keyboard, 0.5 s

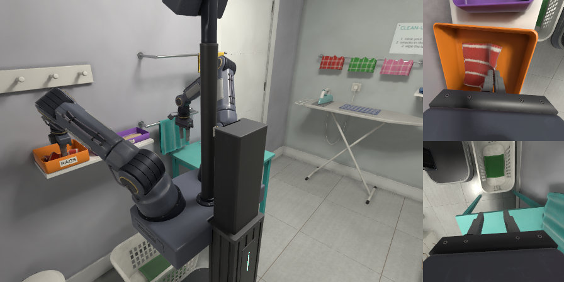R -152 545 1287, 0 100 0, -71 0 71, 44. L -697 514 1013, -19 96 18, 71 27 -66, 3. Base. Camera 796, 0 40 92, 100 -1 0

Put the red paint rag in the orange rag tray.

L> d11 f19 s11 k4 l4
